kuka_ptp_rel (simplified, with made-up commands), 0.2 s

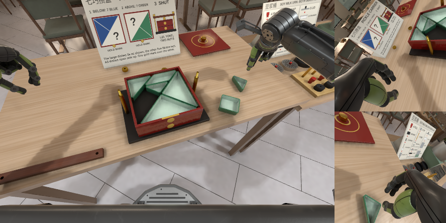R joints 82 49 -77 82 52 -81 65, 609 -350 102, -4 1 -100, 84 -54 -4, 18, tips 15 30 124, 24 63 125, 7 63 125, -10 40 66, -21 39 60. L joints 109 94 -82 121 99 -76 8, 370 367 224, 0 0 -100, -93 37 0, 19, tips 15 -30 124, 24 -64 125, 7 -64 126, -10 -40 66, -22 -39 60. Torso joints 361. Base. Head 0 55. Camera 94 0 498, 57 0 -82, 0 -100 0

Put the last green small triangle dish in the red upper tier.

R: PTP_REL {A1 -2.99, A2 -0.14, A3 -0.46, A4 -0.26, A5 -1.81, A6 2.65, A7 1.46}
R: GRIP(17.5)
L: GRIP(18.5)
